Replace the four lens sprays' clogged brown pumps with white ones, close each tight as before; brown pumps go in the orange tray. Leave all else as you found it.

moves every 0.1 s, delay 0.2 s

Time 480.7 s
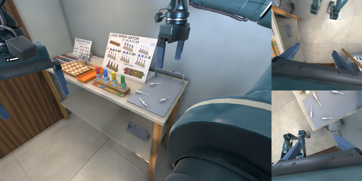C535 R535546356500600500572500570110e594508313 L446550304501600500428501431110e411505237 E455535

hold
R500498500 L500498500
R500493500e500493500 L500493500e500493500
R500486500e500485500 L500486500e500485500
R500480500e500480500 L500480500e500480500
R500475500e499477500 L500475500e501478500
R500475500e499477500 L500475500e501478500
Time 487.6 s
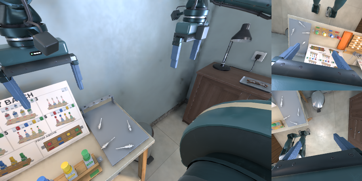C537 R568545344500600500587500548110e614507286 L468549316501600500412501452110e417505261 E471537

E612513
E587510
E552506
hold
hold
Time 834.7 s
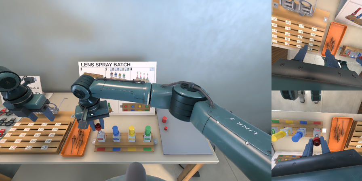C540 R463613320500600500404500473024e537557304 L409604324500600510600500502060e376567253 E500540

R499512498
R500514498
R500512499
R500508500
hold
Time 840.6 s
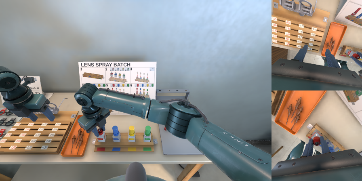C540 R463621319500600500573500568024e536571299 L409604324500600510600500502060e375567253 E500540

R500501500500551500500
R500501500500551500500
R500501500500551499500e498507496
R500501500500551499500e500500500
R500501500500551499500
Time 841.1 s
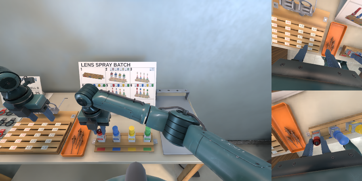C540 R463621319500600500595500467024e535576296 L409604324500600510600500502060e376566253 E500540

R500501500500551499500e501499501
R500501500500552499500
R500501501500550499500e499503498
R500501501500540499500
R500501500500529499510
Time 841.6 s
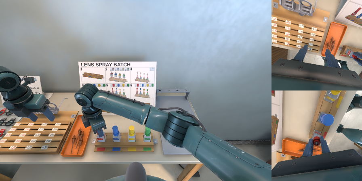C540 R463621319500600500536500407024e534577295 L409604324500600510600500502060e376567253 E500540

R500501500501516500509
R500501501501505500500
hold
R500500500500496500500
R500499499500478500500
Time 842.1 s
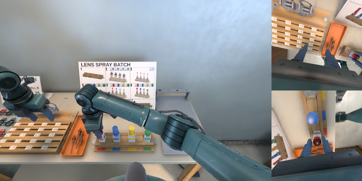C540 R463622319500600500510500400033e534578294 L409604324500600510600500502060e376567253 E500540

R500499500500459501500
R500500501500450501500
R500500500500449501500e503489507
R500500500500449501500
R500500500500449501500
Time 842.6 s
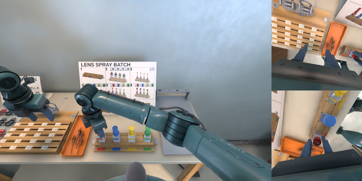C540 R463622319500600500572500431033e535575297 L409604324500600510600500502060e376567253 E500540

R500500500500450501500
R500499500499450500500
R500499500500449500500e501489505
R500500499500449501500
R500500500500449501500
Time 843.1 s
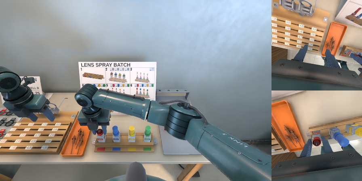C540 R463622319500600500595500531033e536570299 L409605324500600510600500502060e376567253 E500540

R500500500499449501500
R500500500500449501500
R500500500500449501500e501491504
R500500500500449501500
R500499500500449501500
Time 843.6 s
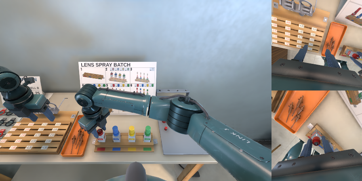C540 R463622319500600500527500596033e537566301 L409604324500600510600500502060e376566253 E500540

R500499500500449501500
R500500500500449501500
R500501500500449501500e501493502
R500500500500449501500
R500499500500449501500
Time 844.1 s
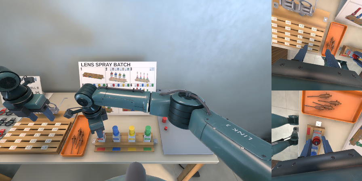C540 R463622319500600500443500582033e537563302 L409604324500600510600500502060e376566253 E500540

R500500500500452501500
R500500500500460501500
R500500500500471501500
R500500500500485500500e499495501
hold
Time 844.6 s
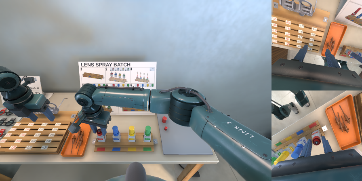C540 R463622319500600500401500513033e537561303 L409604324500600510600500502060e376567253 E500540

hold
R500500500500500500483
hold
hold
hold
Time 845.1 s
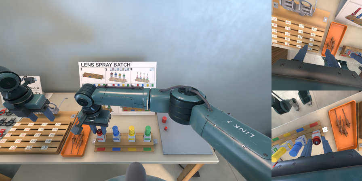C540 R463622319500600500401500511025e537560303 L409604324500600510600500502060e376567253 E500540

hold
hold
R500500500500522500500
R500501500500543499500
R500501500500550499500
R500501500500551499500
